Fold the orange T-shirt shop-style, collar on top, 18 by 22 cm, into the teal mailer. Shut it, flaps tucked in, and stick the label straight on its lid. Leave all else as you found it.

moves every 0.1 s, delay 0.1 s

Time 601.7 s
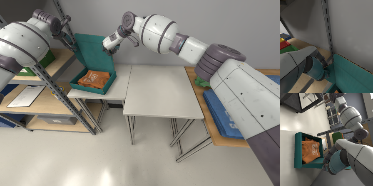C548 R453586421473580553410498457001t521545654i530566655m506567655e572551332 L382586440523594526577499436001t522454654i530432655m506433655e368564298 E500548

Rt502522491i500486494m500494496 Lt503474489i499518493m500509495
Rt503527488i499482492m500491495 Lt503473489i499517493m501510496
Rt503526489 L500499500
Rt503526489i499482492
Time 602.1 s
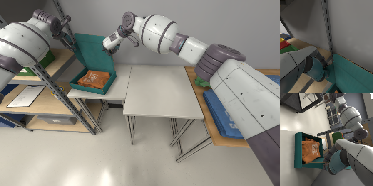C549 R453586421473580553410498457000t521548653i529565654m505567654e572551332 L382586440523594526577499436000t522453653i530436654m506434654e368564298 E500548

Lm500509495
hold
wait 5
L501500499
R501500499500501500500 L502500499500499500500
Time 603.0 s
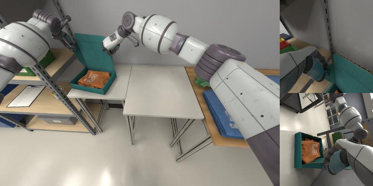C548 R453586421473580553410498457000t521548653i529565654m505567654e572551332 L382586440523594526577499436000t522453653i530436654m506434654e368564298 E500548

R502500499500502500500e506496499 L504499498500498500500
R503500499500503500500 L505499498500497500500e499496500
R503499498500505500500 L507499497500496500500e500497501
R503500498500506500500 L507499497500495500500
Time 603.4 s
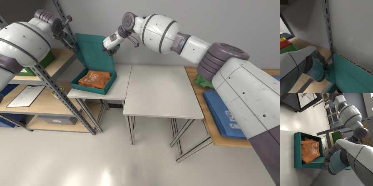C549 R454586421475580554408498460000t521548653i529565654m505567654e574550332 L383586440522594527579499439000t522453653i530436654m506434654e367564298 E500548

R504500498500506500500 L509500496500495500500
R505499499500507500500 L509500496500494500500
R504499498500508500500 L510500496500494500500
R504500498500508500500 L509500496499494500500
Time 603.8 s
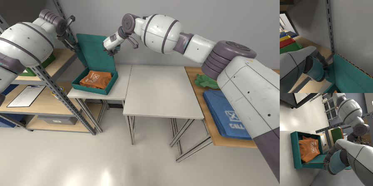C549 R456586420480581556405498469000t521548653i529565654m505567654e577548332 L387586438520594529584499445000t522453653i530436654m506434654e368564298 E500548

R504500498500509500500 L510499496499494500500
R504500498500510500500 L510499496500493500500
R503499498500510500500e506486500 L510500495500493500500
R503500498500510499500 L510500495500494500500
